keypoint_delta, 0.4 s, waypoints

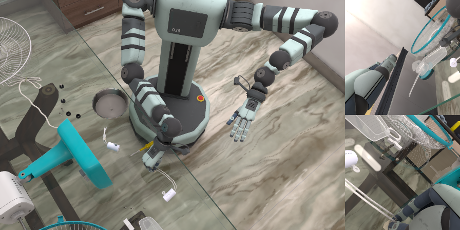R 46 1111 411, 9 99 -11, -78 1 -63, 0, tips 13 35 103, 14 45 105, 5 38 52, -8 36 47. L 330 931 509, -13 92 -36, 41 39 83, 25, tips 47 -87 62, 22 -120 81, 4 -129 86, -15 -122 82. Camera 1133, 9 86 51, 99 -11 0

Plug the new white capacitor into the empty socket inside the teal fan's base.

R516491500470504502473500499t504524487i505475486m500500500r500500500 L500500500498498496502502504t500500501i500500500m500501501r500500500
